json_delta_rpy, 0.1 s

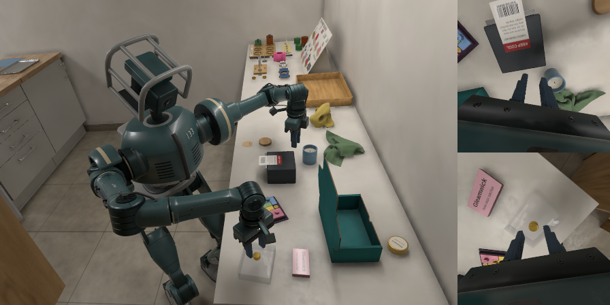R 494 0 81, 0 0 -100, 0 -100 0, 40. L 275 423 139, 1 0 -100, -37 93 0, 25. Base. Camera 952 -368 851, -67 47 -58, 63 77 -11

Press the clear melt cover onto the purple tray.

{"right": {"position": {"x": 0.0, "y": 0.0, "z": -2.2}}}
